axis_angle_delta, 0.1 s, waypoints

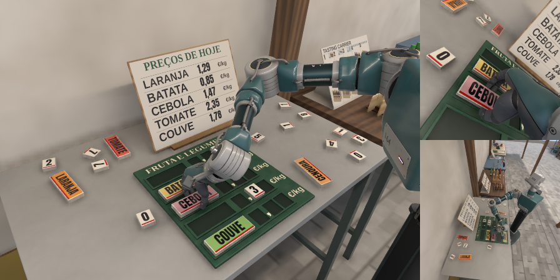R 541 -15 912, 1 1 -100, 70 -71 0, 45, tips 15 16 125, 24 77 125, 7 77 125, -10 43 56, -22 41 51. Base. Camera 450 584 1536, 8 -81 -58, -99 -12 3

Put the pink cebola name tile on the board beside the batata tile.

position: 0.0 0.0 0.1; gripper: 5.3; thumb: 0.0 -0.4 0.0; index: 0.0 0.4 0.0; middle: 0.0 0.4 0.0; ring: 0.0 0.0 0.1; little: 0.0 0.0 0.0
base: 0.0 0.0 0.0
